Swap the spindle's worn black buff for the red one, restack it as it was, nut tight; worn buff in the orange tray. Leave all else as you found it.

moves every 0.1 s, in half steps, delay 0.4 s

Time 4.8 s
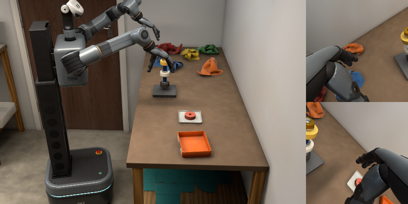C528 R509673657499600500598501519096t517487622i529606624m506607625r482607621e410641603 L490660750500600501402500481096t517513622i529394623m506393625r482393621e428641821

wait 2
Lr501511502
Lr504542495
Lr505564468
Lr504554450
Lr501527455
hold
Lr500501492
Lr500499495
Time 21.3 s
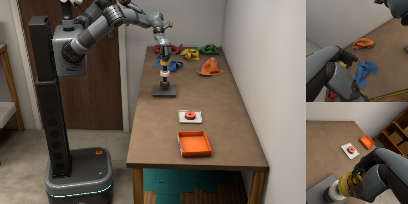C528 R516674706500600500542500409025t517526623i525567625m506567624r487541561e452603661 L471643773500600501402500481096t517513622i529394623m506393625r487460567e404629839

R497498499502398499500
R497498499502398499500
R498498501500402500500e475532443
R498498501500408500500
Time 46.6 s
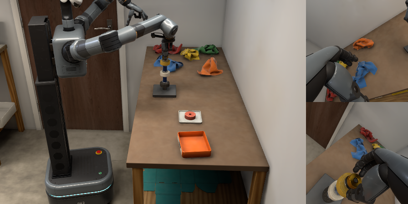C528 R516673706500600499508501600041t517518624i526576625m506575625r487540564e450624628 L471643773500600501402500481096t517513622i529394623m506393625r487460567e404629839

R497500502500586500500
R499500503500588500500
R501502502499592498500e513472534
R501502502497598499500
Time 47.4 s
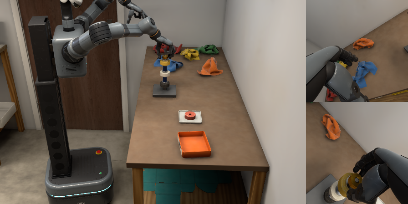C528 R516673706499600501599501513041t517518624i526576625m506575625r487540566e440613625 L471643773500600501402500481096t517513622i529394623m506393625r487460567e405629839

R500500500498602501500e529484599
R500500500497600502500e522486603
R500498500497596502500
R501498502497582499500
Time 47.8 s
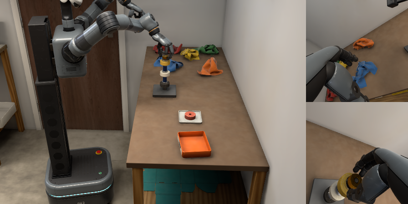C528 R516673706500600501580501440041t517518624i526576625m506575625r487540566e447606641 L471643773500600501402500481096t517513622i529394623m506393625r487460567e405629839

R500500500498560501500e511506557
R499500498498530501500
hold
hold
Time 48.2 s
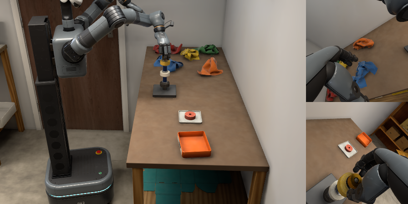C528 R516673706500600501519501402041t517518624i526576625m506575625r487540566e452604661 L471643773500600501402500481096t517513622i529394623m506393625r487460567e405629839

hold
Rt500505500i500495500m500495500
Rt500506500m500494500
Ri499495500
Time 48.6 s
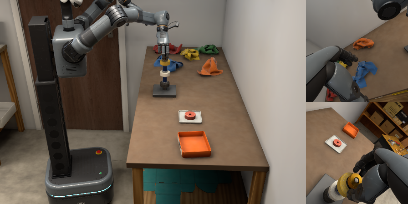C528 R516673706501600500499500400041t517518624i526576625m506575625r487540566e454605668 L471643773500600501402500481096t517513622i529394623m506393625r487460567e404629839

Rt500505500i499495500m500494500
Rt500505500i499495500m500494500
Rt500500499i499494500m500497500
Rt500505498i500497499m500497498
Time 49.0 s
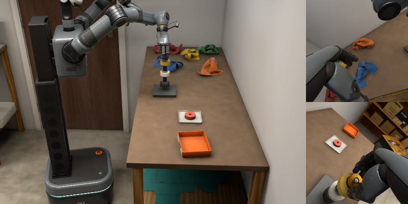C528 R516673706500600500500500400032t517523624i526572625m506571625r487540566e454605668 L471643773500600501402500481096t517513622i529394623m506393625r487460567e404629839

Rt501512497i500495498m500495497r500500498
Rt502519495i499493497m500492496r500500497
Rt502518496
R500498500500492500500r500500497
R500498500500472500500i499492498r500500497
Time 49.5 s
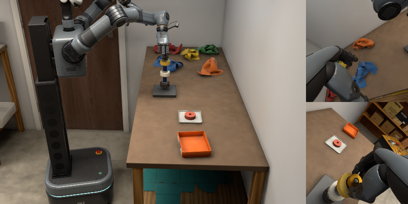C528 R516673706500600499500499400027t517524623i525568625m506567625r487540566e454605668 L471643773500600501402500481096t517513622i529394623m506393625r487460567e405629839

R500498500500448500500
R500498500502424499500r500500497e477482442
R500500500502406499500
R500500500499400498500
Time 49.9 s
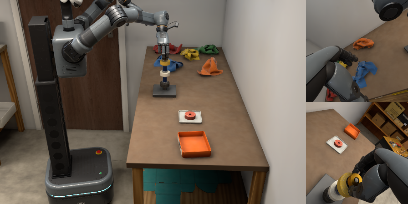C528 R516673706500600499505499400025t517526623i525568624m506567624r487540563e454605668 L471643773500600501402500481096t517513622i529394623m506393625r487460567e404629839

R500500500499400498500r500501498e470508406
R500500500500400500500
R498500501500398500500e468528407
R498500501502398499500r500501498
